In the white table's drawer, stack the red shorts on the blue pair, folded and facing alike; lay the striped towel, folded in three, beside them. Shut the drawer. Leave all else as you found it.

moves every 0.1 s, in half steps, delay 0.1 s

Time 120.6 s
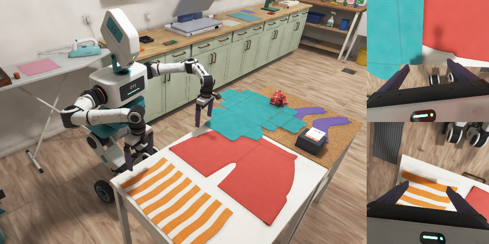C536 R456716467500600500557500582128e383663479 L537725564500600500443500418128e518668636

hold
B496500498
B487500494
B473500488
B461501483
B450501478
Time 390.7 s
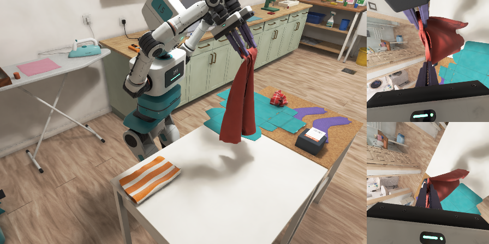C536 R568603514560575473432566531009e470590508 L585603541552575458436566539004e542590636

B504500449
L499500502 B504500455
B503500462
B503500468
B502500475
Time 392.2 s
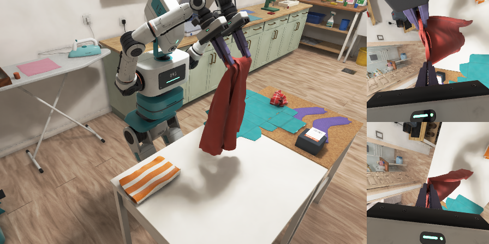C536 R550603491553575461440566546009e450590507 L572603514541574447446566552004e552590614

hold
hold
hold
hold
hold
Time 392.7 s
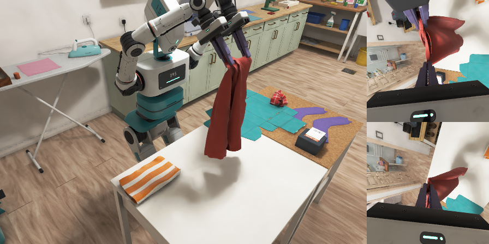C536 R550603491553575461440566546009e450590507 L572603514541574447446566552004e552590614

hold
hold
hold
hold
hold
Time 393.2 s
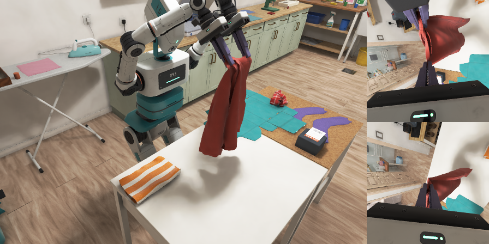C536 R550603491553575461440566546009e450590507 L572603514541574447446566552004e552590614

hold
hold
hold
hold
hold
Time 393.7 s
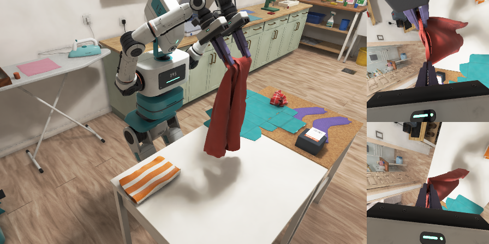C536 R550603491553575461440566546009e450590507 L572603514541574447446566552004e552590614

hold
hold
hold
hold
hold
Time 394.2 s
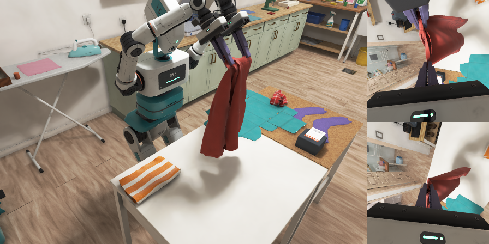C536 R550603491553575461440566546009e450590507 L572603514541574447446566552004e552590614

hold
hold
hold
hold
hold
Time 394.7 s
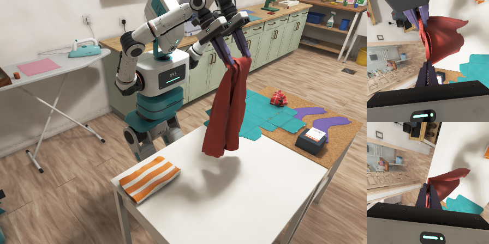C536 R550603491553575461440566546009e450590507 L572603514541574447446566552004e552590614

hold
hold
hold
hold
hold
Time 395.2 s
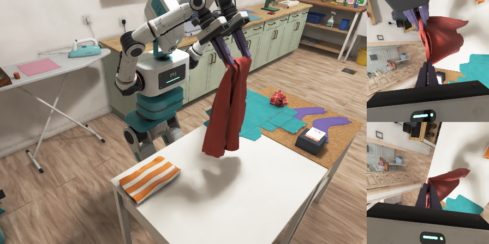C536 R550603491553575461440566546009e450590507 L572603514541574447446566552004e552590614

hold
hold
hold
hold
hold
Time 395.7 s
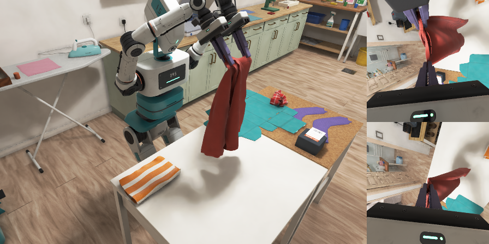C536 R550603491553575461440566546009e450590507 L572603514541574447446566552004e552590614

hold
hold
hold
hold
hold
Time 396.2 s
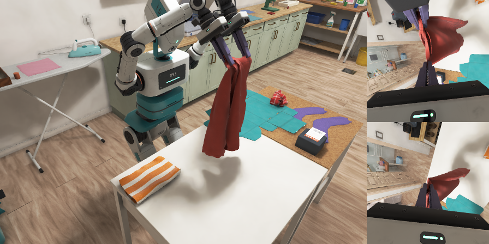C536 R550603491553575461440566546009e450590507 L572603514541574447446566552004e552590614

hold
hold
hold
R510498488497500497500 L510500486497500497500
R522498473494500492500 L522500473494500492500
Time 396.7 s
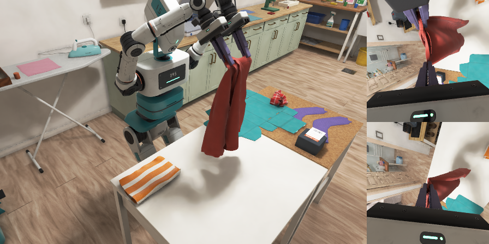C536 R550603491553575460440566545009e450590507 L572602514541574447446567552004e552590614

R529498464491500489500 L528500466493500490500
R529498462491500489500 L529500464491500489500
R527498464491500489500 L529500464489500489500
R529498462489500487500 L531502463489500489500
R530500459489500487500 L532502459489498489500e501504488
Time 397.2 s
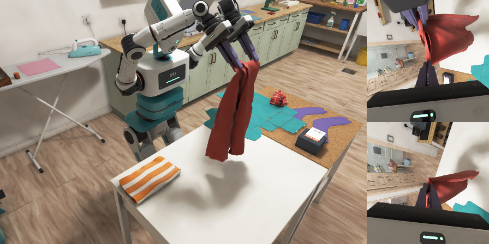C536 R558602481559567454446574539009e452592505 L579603504548566441453575546004e554592611

R533500457489498487500 L533502457489498487500e499504487
R533500455487498486500 L531502455487500486500e504508487
R533502455487500486500 L533504455487500486500e506510485
R533502455488500484500 L535504456487500486500
R532500453486500484500 L534506453487500486500
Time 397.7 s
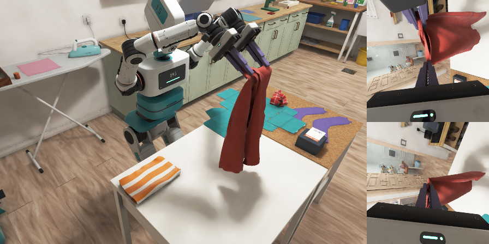C536 R567603469566554448455584531009e452595500 L588604492555553436461585537003e554594606

R530502452486500484500 L532506453485500486500
R532504453486500484500 L532508453486500484500
R532506451486500484500 L530510452486500484500
R530506450486500484500 L530512452485500486500e497512474
R527508454485500486500 L530512452485500486500
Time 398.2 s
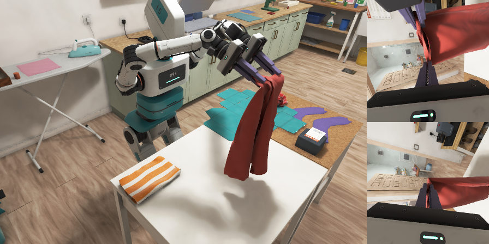C536 R575605456573538443467593519009e454599495 L597607479561537430473593526003e556598600

R525508455485500486500 L529514456486500484500
R526510458486500484500e505512489 L526516458487500486500
R524512459487500486500 L524516459487500486500
R522512465487500488500e511524482 L523516463487498486500
R520512466489500489500e512536472 L522518467489500489500
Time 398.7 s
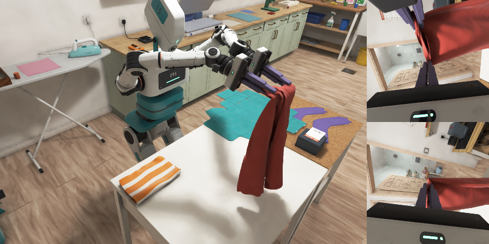C536 R582608444576521439479597508009e456603492 L604611466565520426485598514003e556603592

R519516468491498489500e512542470 L519520470491500489500
R518518472491500489500e512544470 L516522471492500492500
R516520473493500490500e512546472 L514522473492500492500e513536475
R513518477492500492500e509542475 L514520479494500492500e514536479
R508510486495500495500e504528485 L510514488
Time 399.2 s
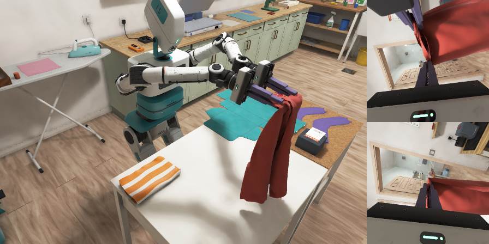C536 R587614436578510438487599500009e460614484 L609617458566509425493600506003e557611584

R501500496
R498496501499500498500
hold
hold
hold
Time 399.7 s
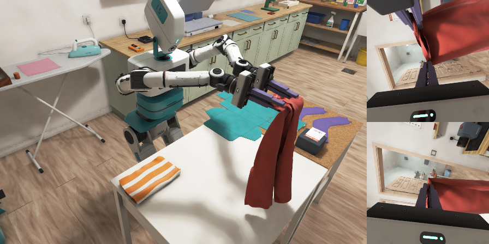C536 R588615435578508438489599499009e461618482 L609618457566508425495600506003e558613583

hold
L501498502
hold
hold
L500498500
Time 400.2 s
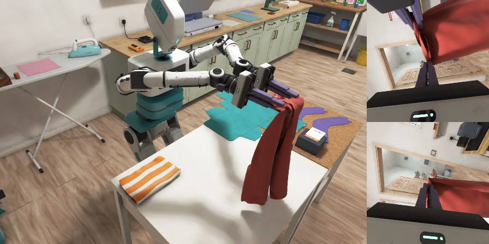C536 R588615435578508438489599499009e461618482 L609618457566508425495600506003e558613583

hold
hold
hold
R496514507502500501500e496510493 L497516510499498502500
R493530517503500503500e494522486 L495532517503498503500
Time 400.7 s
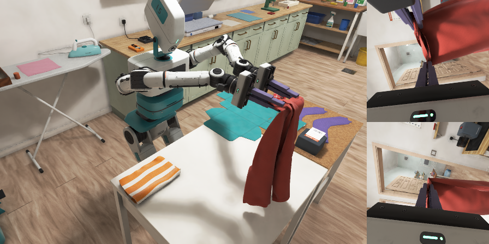C536 R588615435578508438489599499009e461618482 L609618457566508425494600506003e558613583

R493538519503500505500e493528481 L495536519503500503500
R490536520505500505500e494524484 L492536521505500505500
R487536523507500506500e491514487 L489534524506498508500
R486534527506500508500 L486532527508498508500
R483532531508500508500 L485532531510500509500
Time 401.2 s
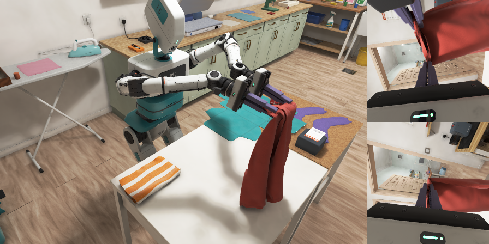C536 R585625441577516439483598504009e459623478 L607628463566515426489599510003e561612587

R482532534509500511500 L482532534509500511500
R479532538511500511500 L479528538511500511500
R477530539511500511500 L477528539511500511500
R474530541511500511500 L476528541511500511500
R474532541511500513500e489486503 L474530542513500514500
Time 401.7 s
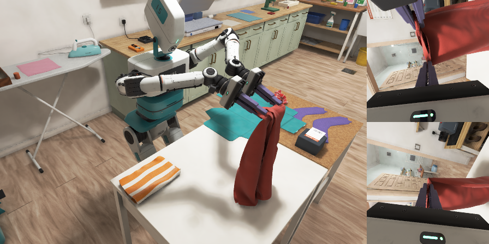C536 R580634450575529441473595513009e456622478 L602637473563528428480596519003e564608595

R474534541511500513500e490484506 L474532542513498514500
R472536542513502514500 L474532542513498514500e499484525
R472540542515502514500 L474536541513500514500e499486525
R472540540513500514500 L472538540513500514500
R472542540513500514500 L472540540515500514500
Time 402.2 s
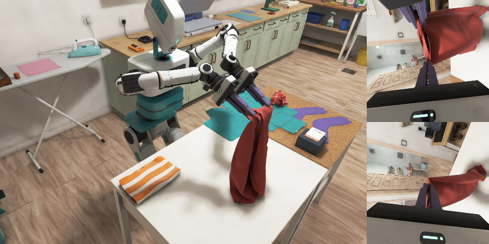C536 R573644462570545445462589524009e453619478 L594646485559544432468590530003e565604603

R470542539515500514500 L472540540515500514500
R470544539514500516500 L470542539515500514500
R470546539514500516500 L470542539515500514500
R470546541514500516500 L470544541515500514500
R468546541515500514500 L470544541515498514500e504498516
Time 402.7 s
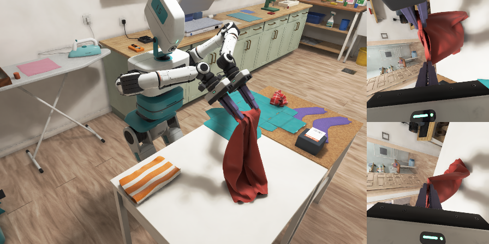C536 R565656473563560451451580535009e452620478 L587657496552559439457580541003e567604609

R468546541515500514500 L468544541514500516500e503498513
R468548539514500516500e501498502 L468546541514500516500
R468548541514500516500e502500501 L470546541515500514500
R468548541514500516500e502504499 L468546539517500515500
R466546538514500516500e503506497 L466546538515500514500
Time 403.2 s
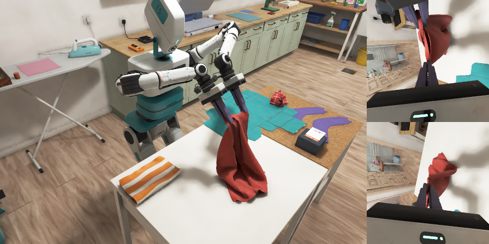C536 R556669484554574460441567544009e452620478 L578669507543573448446568551003e569604613

R466548538515500514500e503508497 L468548539513500514500
R468546539513500514500 L469546537513500514500
R466548538511500513500 L469546537513500514500
R467548536511500511500 L469546537511500511500
R467546536511500511500 L469546535511500511500
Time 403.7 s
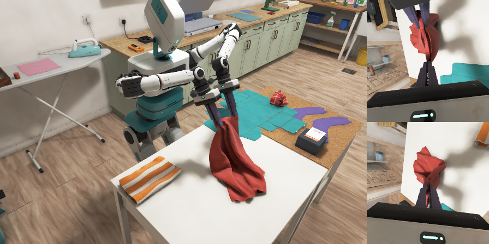C536 R548682495545584470433554551009e453622477 L570682517533584457439554558003e572606615

R469544537511500513500 L469548535511498511500
R469546537511500513500 L469548535511498511500e506508500
R469546535511500511500 L469546535511500511500e504508499
R470544533511500511500 L470544533511500511500e507510498
R474538528510500509500 L475538528509500511500e509510498
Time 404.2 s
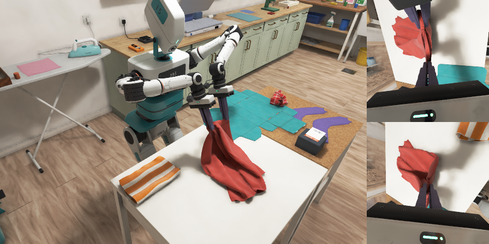C536 R539695505535591478429541557009e455626476 L561695527524591466434541562003e574609615

R479530523508498508500e501492502 L481530522508500508500
R481528524506498508500e499432533 L482528520506500508500
R478530525506500508500e500396558 L480532521506500508500
R474534526510500509500e503418555 L475538528508500508500
R472540527510500509500e511440551 L471542529510500509500
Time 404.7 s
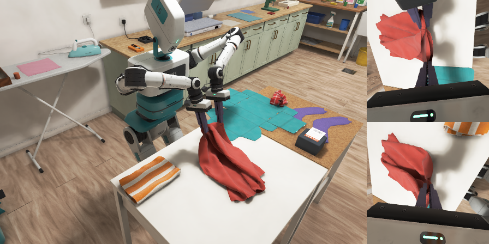C536 R533704512528595484426532559009e455615482 L556704534517594472431532565003e576612614

R472542527508500508500e517444557 L472542525508500508500
R474538528507500506500e522444569 L474540526507500506500
R475538528505500505500e527450574 L476540527503500505500
R477538525e530460573 L477538525503502503500
R477538525503500503500e531472569 L478538525503500503500
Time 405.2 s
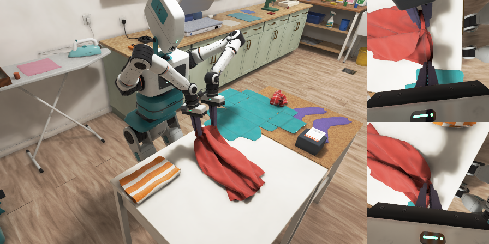C536 R526715519523597490424524560009e461599499 L549715541512597477429524566003e577615612

R477536523505500504500e532480563 L477538523503500505500
R478536521e533486559 L477536523503500505500
R478536521503500505500e532496555 L480536521503500503500
R480534521503500505500e532502548 L480536521503500503500
R480532519e531502544 L482534520503500503500
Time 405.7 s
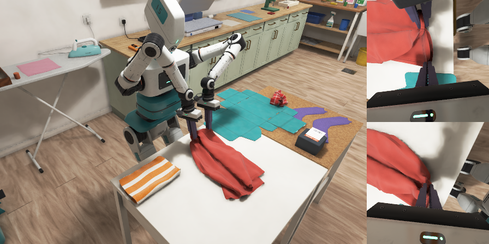C536 R521725525520598493424520561009e470594517 L543725547509598480429521567003e578618609

R480530519503498503500e527506537 L483532518503500503500
R487520515e517508519 L487520511
R493508509501500502500e506506502 L495508505
Re500502492
hold
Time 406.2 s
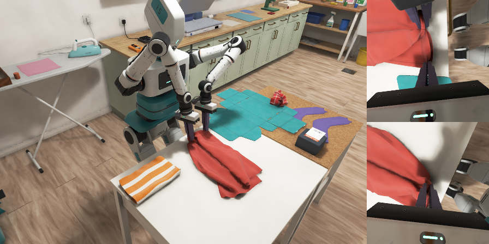C536 R517730528518598494423518561009e476595526 L540731550508598481428518567003e579621605

R500500500
R500500500502500501500
hold
L500502500
hold
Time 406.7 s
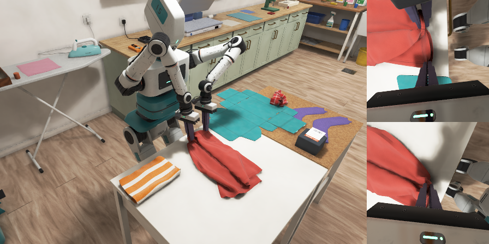C536 R517730528518598495423517561009e476595525 L540731550508598481428518567003e579621605

hold
R498506499499488502516
R499512498497476503523e506512477
R499512498497476503500e506512477
R500508500498480501500e503510482
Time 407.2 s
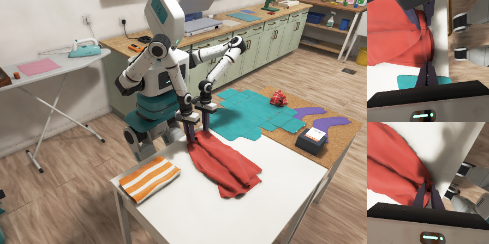C536 R517732528517598495416517552029e477596523 L540731550508598481428518567003e579622605

R499506502498486501500e503506490 L500500500
R497504503499490502500
R490504507501490502500
R482502514501490504500
R477502516503492505500
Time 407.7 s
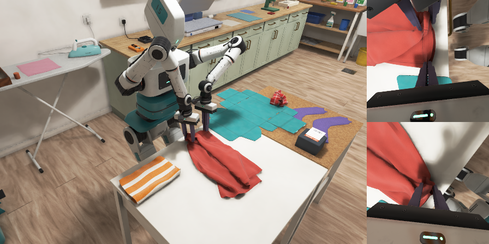C536 R516734529516599497410516541032e477598520 L540731550508598481428518567003e579622605

R472500519504492507500
R471498521506488508500
R472496519506486508500
R475488514507484506500
R479478507505482504503
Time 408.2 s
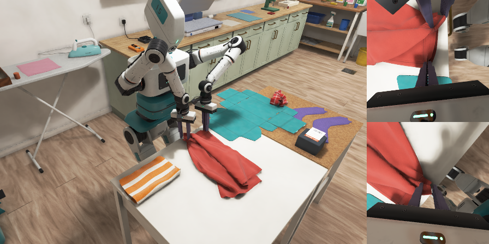C536 R508733534509600502406508532032e474599513 L540731550508598481428518567003e579622605

R487462496505480504500
R493450488504478501513
R503450476500478500500
R510456465496478501500
R516458457494478500500
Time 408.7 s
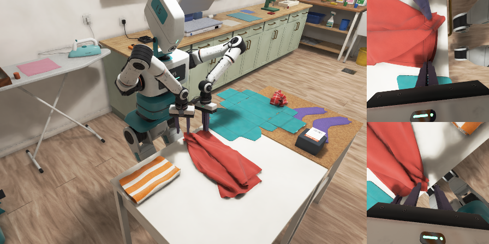C536 R506721531507600506401507513045e460600498 L540731550508598481428518567003e579622605

R519458453492476498500
R524458451492474498500
R529458450490474497500
R535462450490472497500
R541464449488470497500
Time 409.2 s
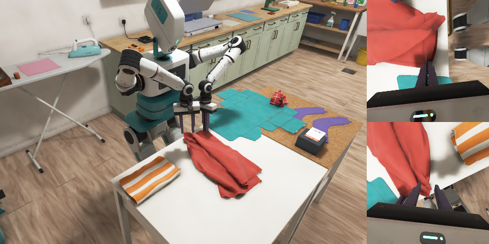C536 R513710518508600501401508488045e450602491 L540731550508598481428518567003e579622605

R548466447487472496500
R554468447483472495500
R559470444481472495500
R562470443479472492500
R564474443481472493500
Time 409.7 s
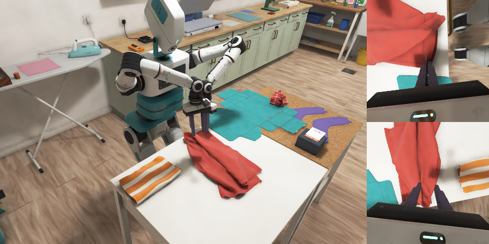C536 R527701503513599490408508461045e452604489 L540731550508598481428518567003e579622605

R564480443481472493500
R563488445481472493500
R562492449482476491500
R562496455484480491500e529510506
R562502463487484494500
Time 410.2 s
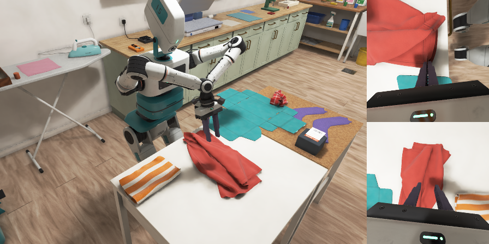C536 R544697488523595478421505438045e458607489 L540731550508598481428518567003e579622605

R564506470487486494500
R563508474488488492500
R560510479489488495500
R552510483491490495500e532534497
R534506491493494496500e517526492
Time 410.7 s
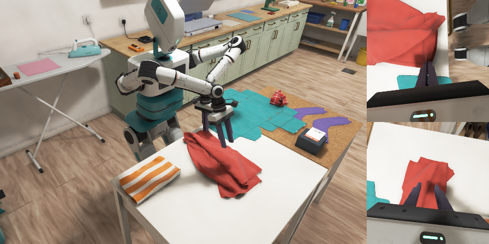C536 R560699480530591471430500428045e468612491 L540731550508598481428518567003e579622605

hold
hold
hold
R496502478
R493504457501502498500
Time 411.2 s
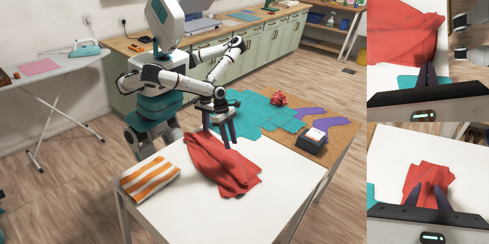C536 R563699479532590470431500427045e471616490 L540731550508598481428518567003e579622605

R490508445501504498500
R490512445
R491514443498502499500e485528473
R489518441499504498500e483532470
R488522439499506498500e486528475
